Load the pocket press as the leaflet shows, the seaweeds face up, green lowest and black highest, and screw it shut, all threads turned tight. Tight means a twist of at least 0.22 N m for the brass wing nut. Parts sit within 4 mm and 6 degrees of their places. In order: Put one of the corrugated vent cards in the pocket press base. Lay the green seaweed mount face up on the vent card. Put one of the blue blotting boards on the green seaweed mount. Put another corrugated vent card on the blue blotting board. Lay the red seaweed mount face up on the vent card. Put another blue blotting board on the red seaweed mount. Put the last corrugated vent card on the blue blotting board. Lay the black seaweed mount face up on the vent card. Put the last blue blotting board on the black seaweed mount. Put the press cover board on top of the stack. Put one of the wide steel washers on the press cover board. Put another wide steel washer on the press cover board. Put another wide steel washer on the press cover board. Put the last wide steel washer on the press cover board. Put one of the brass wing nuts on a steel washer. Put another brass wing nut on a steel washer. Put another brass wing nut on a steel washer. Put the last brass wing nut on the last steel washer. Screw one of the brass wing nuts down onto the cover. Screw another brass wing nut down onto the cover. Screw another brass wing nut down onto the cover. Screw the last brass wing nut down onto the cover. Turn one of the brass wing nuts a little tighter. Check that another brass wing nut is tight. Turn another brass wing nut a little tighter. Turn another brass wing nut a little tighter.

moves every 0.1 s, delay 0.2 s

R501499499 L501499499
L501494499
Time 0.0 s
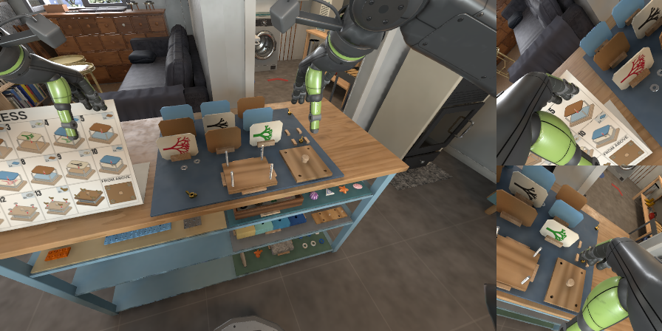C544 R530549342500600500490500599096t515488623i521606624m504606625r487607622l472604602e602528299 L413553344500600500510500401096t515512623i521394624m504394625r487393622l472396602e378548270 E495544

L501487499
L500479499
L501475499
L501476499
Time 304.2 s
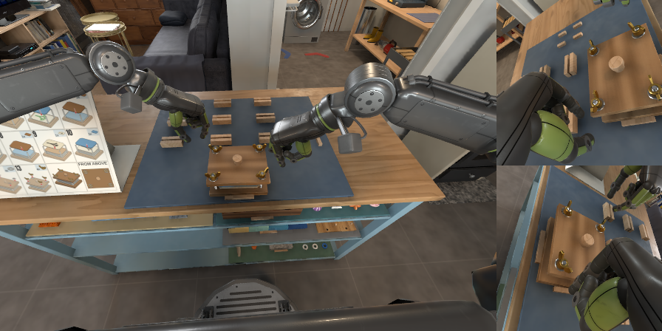C551 R522589326500600500404500528000t521544580i518548625m506544575r490540566l478539560e615551293 L465586347500600499408500460012t515472624i515434625m506457574r490460566l478461559e389539287 E496551

hold
hold
L499499499
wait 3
Rt499501503i499504501
Rt498498520i497519504
Rt496479539i497540503
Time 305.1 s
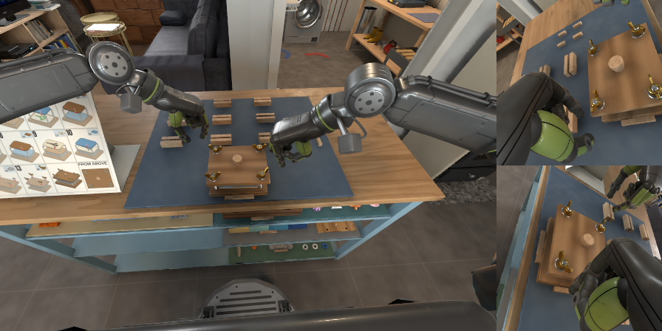C551 R522589326500600500404500528000t521544580i518548625m506544575r490540566l478539560e615551293 L465586347500600499408500460012t515472624i515434625m506457574r490460566l478461559e389539287 E496551

Rt495455539i498549499
Rt496451523i500539495l501500500
hold
Rt499482498
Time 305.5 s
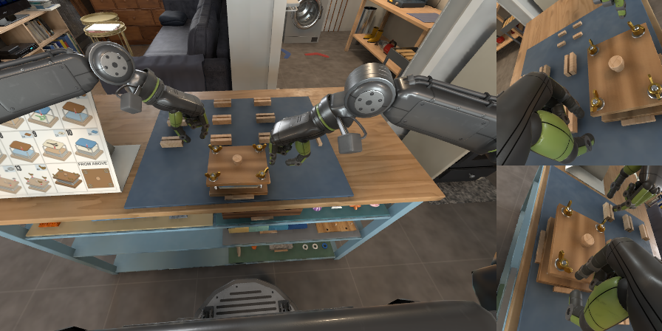C551 R522589326500600500404500528036t516516623i514590628m506544575r490540566l478539560e615551293 L465586347500600499408500460012t515472624i515434625m506457574r490460566l478461559e389539287 E496551

Rt499491498
Rt500495499
hold
Lt502499500i500498500
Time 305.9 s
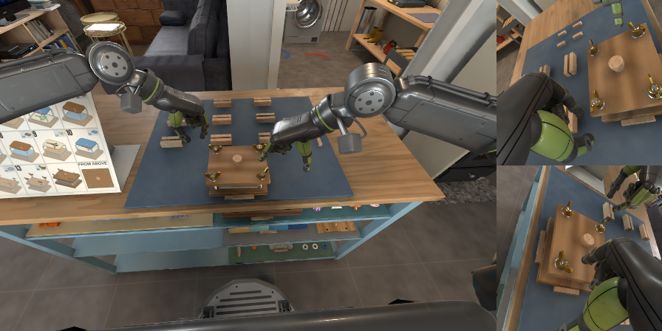C551 R522589326500600500404500528068t515490623i515602625m506544575r490540566l479539560e615551293 L465586347500600499408500460012t515472624i515434625m506457574r490460566l478461559e389539287 E496551

Lt520495500i500489501m500500509r500500502
Lt542473490i501459496m498482539r499497524l501502508
Lt549455474i504437482m497434549r495464552l495487535
Lt531442459i509442476m496402524r493411539l484449543
Lt503447458i509465479m500409488r494404510l478423521
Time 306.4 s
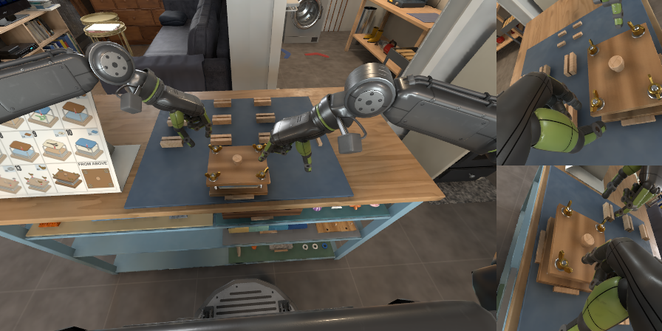C551 R522589326500600500404500528070t515488623i515602625m506544575r490540566l479539560e615551293 L465586347500600499408500460014t546459621i515408625m505451601r490461580l479462564e389539287 E496551

Lt489466473i507486489l485434495
Lt496488489i503495495m502489492l493470488
Lt500503502i497512510m500512509l499491493
Lt496517511i491543525m500559521r501529515l501509506
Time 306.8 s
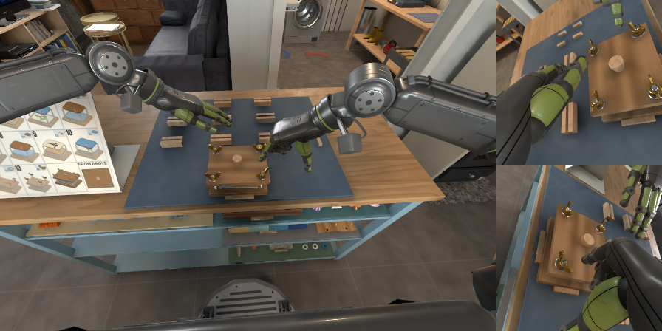C551 R522589326500600500404500528070t515488623i515602625m506544575r490540566l479539560e615551293 L465586347500600499408500460029t561399576i526360601m504350605r483362604l459385593e389539287 E496551

Lt484530513i491575525m501594493r504578507l509546511
Lt471540506i496577511m502586459r507594470l517573488
Lt466540494i500548501r506566451l516563463
Lt477528494r503523457l514530460
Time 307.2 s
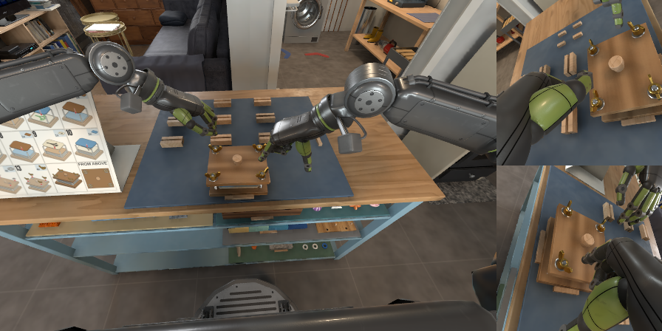C551 R522589326500600500404500528070t515488623i515602625m506544575r490540566l479539560e615551293 L465586347500600499408500460000t551420589i516415629m505430617r485417619l463414604e389539287 E496551

Lt488514495i500504499l506505476
Lt496503496m501500495r500499493l501500492
Lt497503498i500505499l500500496
Rt500502501i500499501
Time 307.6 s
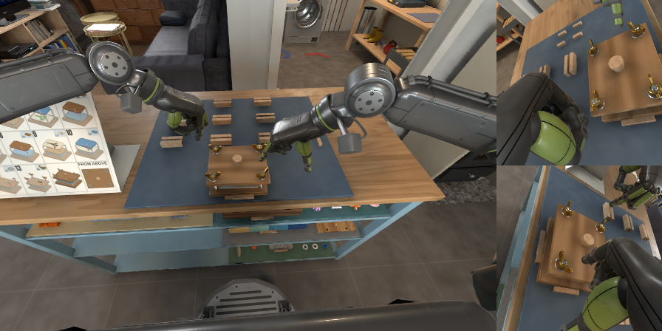C551 R522589326500600500404500528070t515488623i515602625m506544575r490540566l479539560e615551293 L465586347500600499408500460000t523454582i517448626m506456578r490460568l478462562e389539287 E496551

R499498499500496500500t500517502i500488501 L502497498501501497500l500500499
R497498498500489500500 L506493496503503493500
R494498498500481500500t500512501i500489500 L511494493505505488500
R493497499500474500500t500505500i500491500 L516499491505507485500
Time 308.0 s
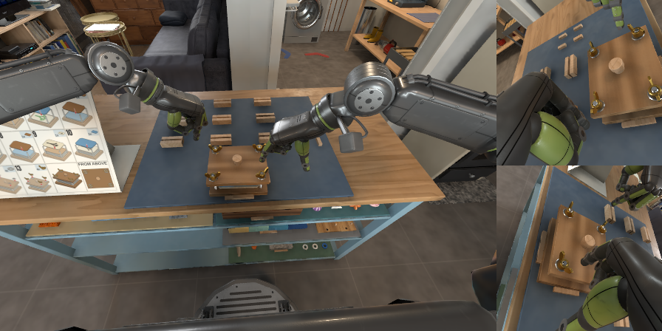C551 R521589325500600500403500524059t515495625i515595626m506544575r490540566l479539560e614551294 L466585347503600500408503461000t521456581i517453624m507456574r490459566l478462559e388539287 E496551

R491497499500467500500i500490499 L519502490505508484500
R490497499499460500500t500500498i500490500e473503524 L520503490505507483500
R489498498499454500500t500506499i500489500 L520504491505507482500
R488499498500453501500t500509499i500488500 L518504491504507482500
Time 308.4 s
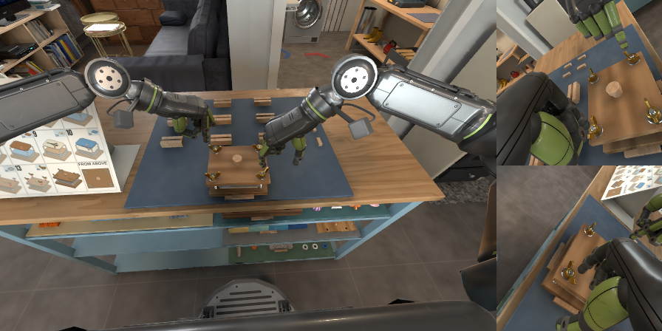C551 R518588325500600500402500482043t515504625i515582625m506544575r490540566l479539560e609553299 L474585344524597507407525472000t521456581i517454624m507456574r490459566l478461559e386546284 E496551

R488501498500454501500t500510500i500487500 L519504491504507483500
R489503499500455500500t500511500i500494500e455501523 L519505491503507483500e504531499
R490504499500460500500t500511500i500494500e458498519 L519504491503507483500e507532500
R492503499500467500500t500511500i500496500 L519504492503507482500e509536499
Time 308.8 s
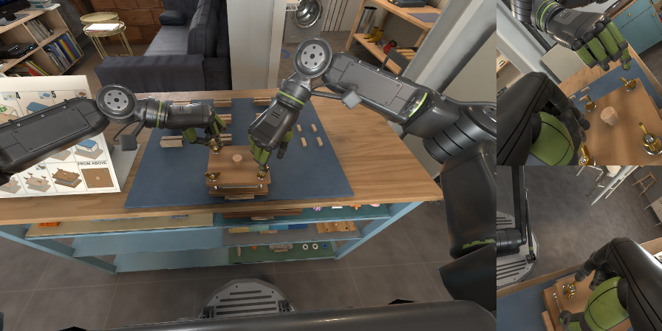C551 R513589325499600499441499419025t515515625i515567626m506544574r490540566l479539560e588555313 L484587340552585508416552485000t521456581i517454624m507456574r490459566l478461559e385562283 E496551

R495503498500475499500t500511500 L517507493502506485500e511536499
R497501499500483499500t500501500i501496499 L512510495502505490500e512534498
R498501499501490500500t500505499i501493498m500500498r500500498l500501499e490495503 L507509496502503494500
Rt500502499i500498499m500500499r500500499l501500500
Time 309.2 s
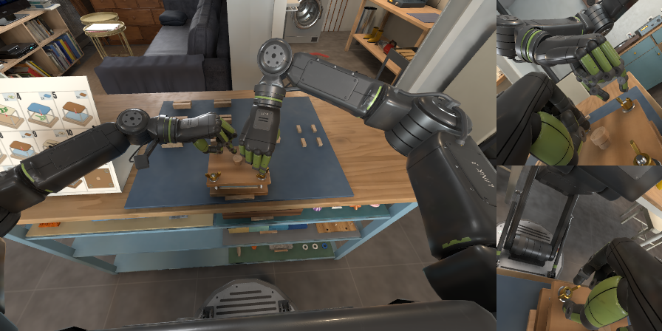C551 R510591324500600498475498403012t515527625i515563626m506544574r490540566l479539560e578555316 L491590337568573506427568493000t521456581i517454624m507456574r490459566l478461559e388573282 E496551

Rt500507499i500496499m500500499l500500499
Rt501509498i501494498m500500497r500500497l500500497 L501499499
R501499499t500509498i501492498l501500497
Rt500499501i500504501m500500502r500500501l500500501
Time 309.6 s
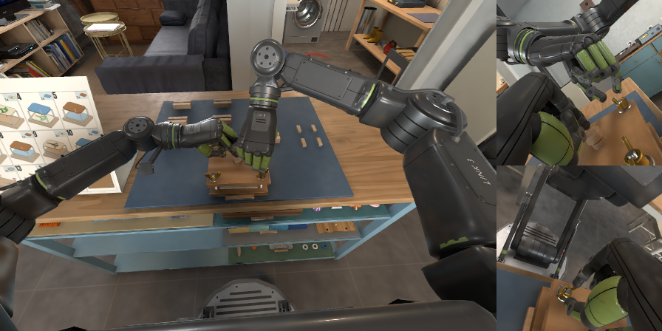C551 R510591325500600499480499402005t515531624i516558624m506544573r490540565l479539559e575554317 L492592337571571506430571496000t521456581i517454624m507456574r490459566l478461559e390579282 E496551

Rt499495502i498509503m500500502r500500502l500500502
Rm500500502 L502499499
Rm500500501r500500502l500500501
Rr500500501
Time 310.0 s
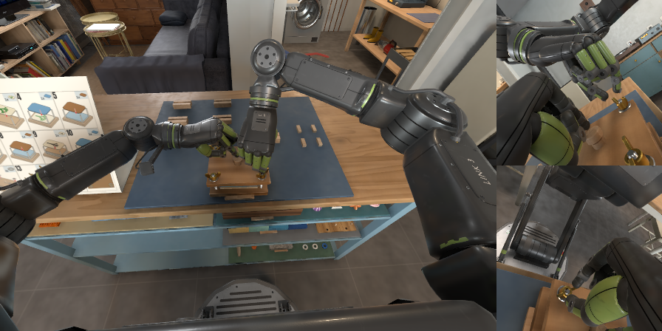C551 R510591324500600499480499402006t515532624i515561626m506544573r490540565l478539559e576554317 L492592337571571506429571495000t521456581i517454624m507456574r490459566l478461559e391579282 E496551

hold
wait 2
L500502499
L500505499
L501506499
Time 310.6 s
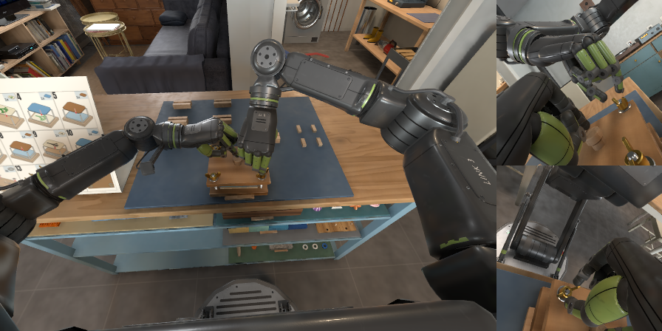C551 R510591324500600499480499402007t515531624i515562626m506544574r490540566l478539559e575554317 L492592337571571506429571496000t521456581i517454624m507456574r490459566l478461559e391579282 E496551

L501505499
hold
Li500498501
hold
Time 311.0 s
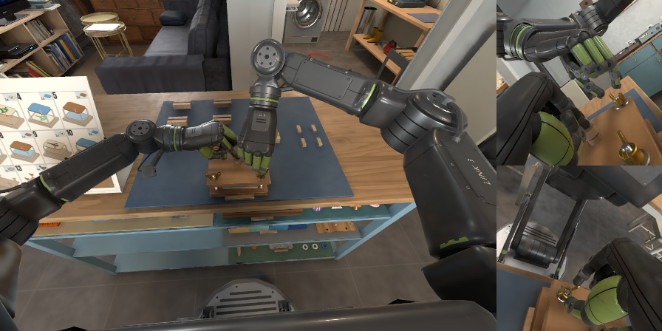C551 R510591325500600499480499402007t515531624i515562626m506544574r490540566l478539559e576554317 L492594337571571506430571496000t521456581i517453624m507456574r490459566l478461559e391581281 E496551

hold
R500499499499487500500e490488503
R499499498499474500500e479475505 L501503499e501501501
R499498499500468500500e475469504 L501505499i500501500e501503500
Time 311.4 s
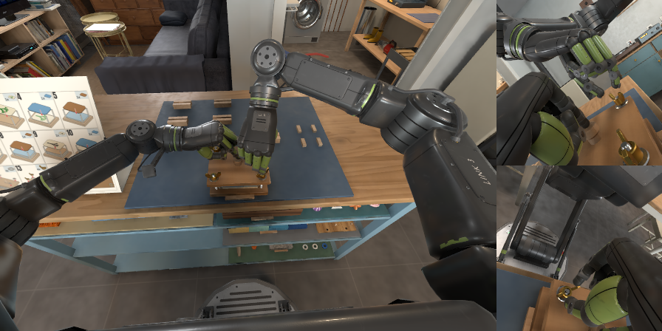C551 R510591325500600499482499402007t515531624i515562626m506544574r490540566l478539559e575554317 L492594337571571506430571496000t521456581i517451625m507456574r490459566l478461559e391581281 E496551

R500498499500470500500e477472502 L501505499
R501498499500481500500 L502506499i500503499
Li500504499
L502507500
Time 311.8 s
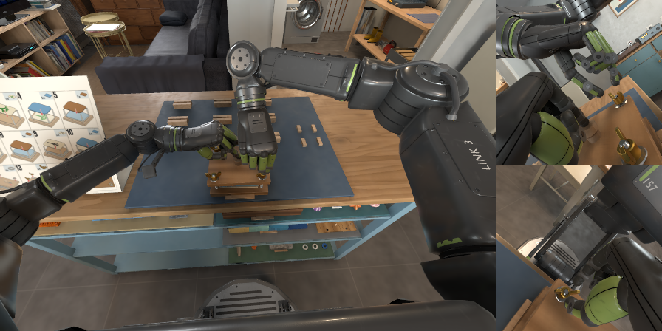C551 R509591324501600498525498403007t515531624i515562626m506544574r490540566l478539559e567542319 L492594337571570506430571496000t521456581i517449625m507456574r490459566l478461559e391581282 E496551

R501500500 L502507500i501505498
hold
Li501505498
L502507499i501506498
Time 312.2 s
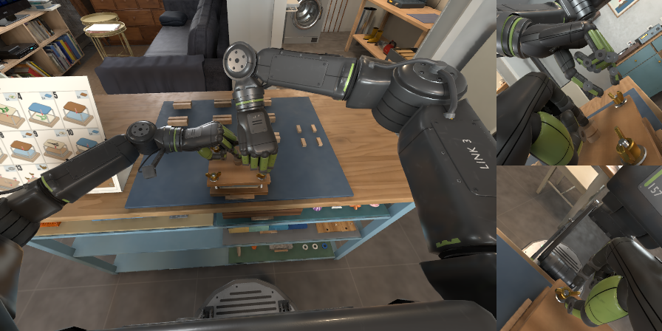C551 R509591325501600498527498404007t515531624i515562626m506544574r490540566l478539559e566542319 L492595337571570506430571496000t521456581i517448626m507456574r490459566l478461559e391581282 E496551

R502500500 L502507499i501507498
Li501508498
hold
L503508500i501509497
Li502510496
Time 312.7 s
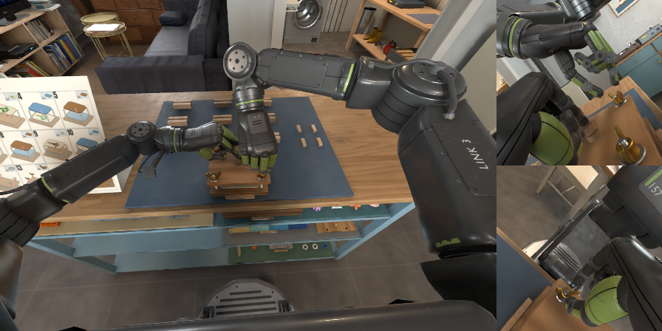C551 R510591325501600498527498404007t515531624i515562626m506544574r490540566l478539559e566542319 L492595337571570506430571496000t521456581i516448626m507456574r490459566l478461559e391582281 E496551

R501501500e498495500 L502508499i502510496
R501506500500501500500e501496499
R501509500500504500500e502496499 Li501508497
R501511499500508500500e505498499 L501508499
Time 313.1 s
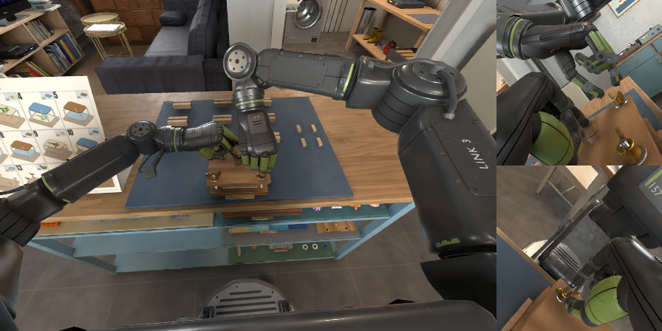C551 R509591325501600498527498404007t515531624i515562626m506544574r490540566l478539559e565541319 L492595337571570506430572496000t521456581i517450625m507456574r490459566l478461559e391582282 E496551

R501509500500521500500e516500497
R501505500500540501500e531506495
R501502500500548501500 Li501508497
R501500500500545501500i500499499
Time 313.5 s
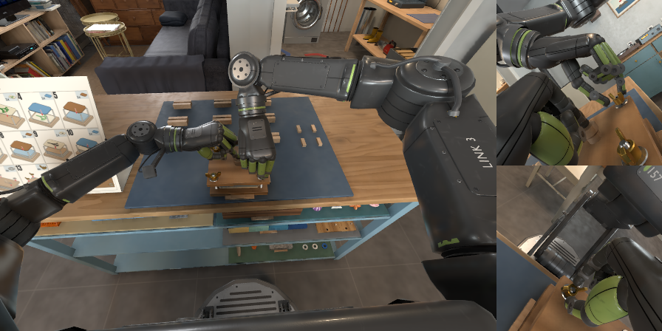C551 R510596325501600498504498400008t515531624i515564626m506544574r490540566l478539559e572541318 L492594337571570506430572496000t521456581i517451625m507456574r490459566l478461559e391582282 E496551

R501499500500540501500
R500499500501538501500i500498499e534496486 L501508499
R500499501501538501500
R500498501500538501500 Li501508497
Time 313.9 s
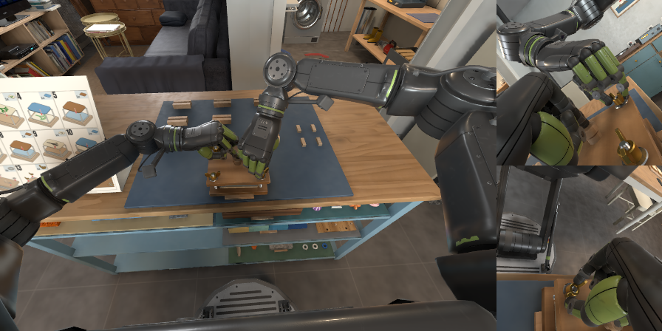C551 R509596325499600498449498414008t515531624i515564626m506544574r490540566l478539559e584542315 L492594337571570506430571496000t521456581i517451625m507456574r490459566l478461559e391581282 E496551

R501499501500537501500e526488483
R500499501501538500500
R500499501501538500500
R501499502501538501500i500498499
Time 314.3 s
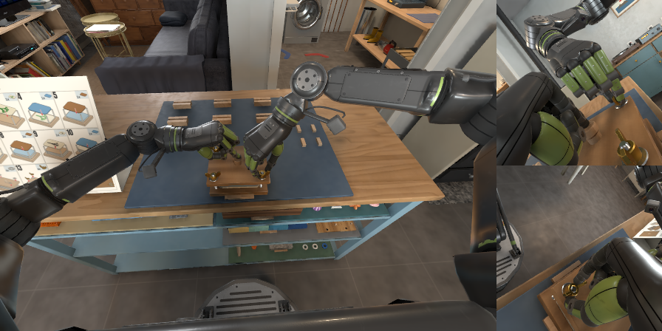C551 R510596325499600499408498461008t515530624i515564625m506544574r490540566l478539559e599537306 L492594337571570506430571496000t521456581i517452625m507456574r490459566l478461559e391581282 E496551

R501499503501536501500e508473485
R501499503501533500500
R501499504501530500500t503502500i499500500
R501499504501523500500t504507499i499496499m500500499
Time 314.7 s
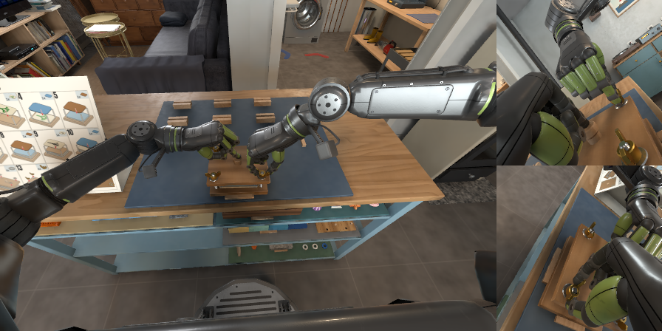C551 R509596324498600500400498507009t512530624i516563625m506544574r490540566l478539559e603530301 L492594338571570506430571496000t521456581i517452625m507456574r490459566l478461559e391582282 E496551

R501498504501515500500t505511498i500492498m500500497r500500497l501501498e497490498
R502499505501511500500t506514497i500490497e500499500
R501500501500496500500m500500497r500500497l501501497e500501500
Rt507512497i500490497m500500497r500500497
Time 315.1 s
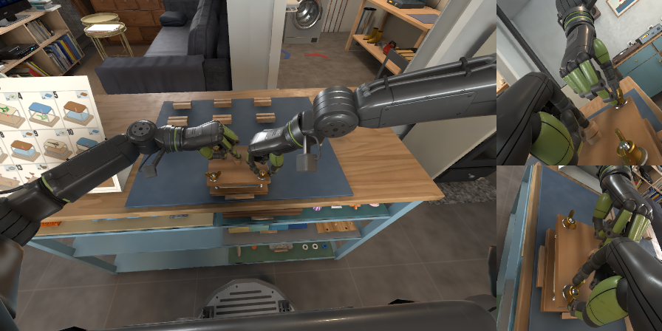C551 R509596324498600500408498538008t509530624i517562625m506544573r490540565l479539559e602521299 L492594338571570506430571496000t521456581i517451625m507456574r490459566l478461559e391582282 E496551

Rm500500497r500500497l500500498
Rt507511497m500500497r500500497l500500498 Li501507497
hold
R501499502500504499500t506507499i500495499m500500497r500501497l500501498 Li501506497
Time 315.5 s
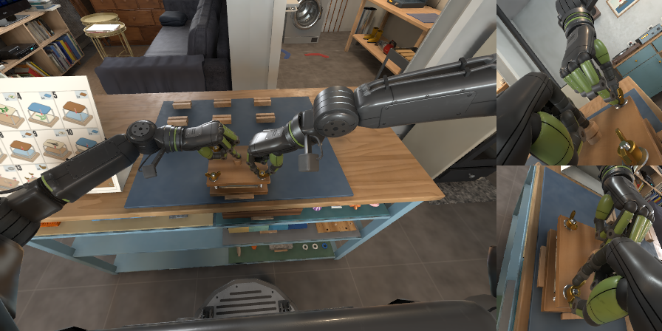C551 R509596324497600500406498535004t509533624i517561625m507544569r490540561l479540556e602521298 L492594337571570506430571496000t521456581i517452625m507456574r490459566l478461559e391581282 E496551

R501498505501510499500t506505499i499497499m500500497l500501498e499501501 Li501506498
R501498506501515499500t506504500r499501499e498503502 Li501505498
R501498506501518499500t507504500i499498500m500500501r499501501l500500501
R502498506501515499500t508502500i499500500m500500503r500501502l500499502
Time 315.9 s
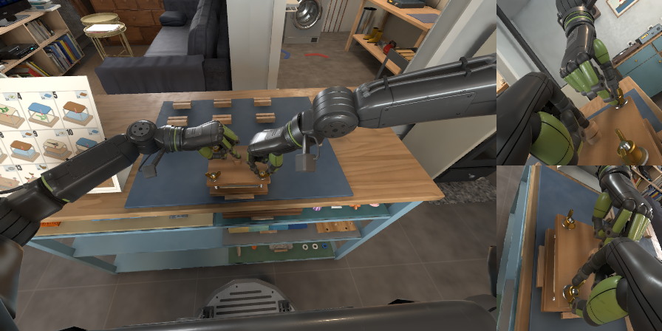C551 R509596324498600500408498540005t509533624i517561625m507544566r490541558l479541553e602521299 L492594337571570506430571496000t521456581i517451625m507456574r490459566l478461559e391581282 E496551

Rt509502500i498501500m500500504r500500503l501499503 Li501507497
R503499505501504500500t510502500m500500504r500500503 Li501507497
Rt510502500r500499503l501499502
Rm500500502l500499502 Li501506497
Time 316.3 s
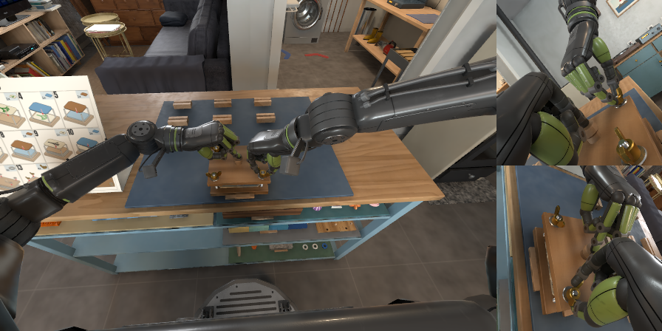C551 R509596324499600500416499555006t505531624i518560625m507544568r490541560l478540555e601521300 L492594338571570506430571496000t521456581i517450625m507456574r490459566l478461559e391582282 E496551

Rt510501501m500500502r500500502
R501500501500500500500i497502500
Rr500500501 Li501505498
hold
